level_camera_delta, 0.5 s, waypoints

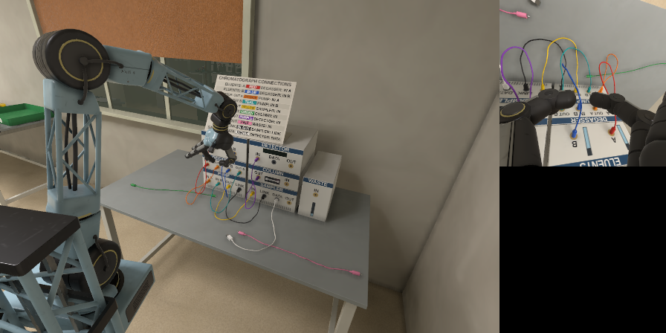R -124 477 971, -12 96 25, -95 -19 26, 18, tips 0 -22 158, 30 125 157, 0 20 160, -30 124 157. Base. Camera 774, 2 45 89, 100 -4 0

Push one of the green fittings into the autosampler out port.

R321539541501454497499t500500500i500499501m500500500r500500500 B500500500
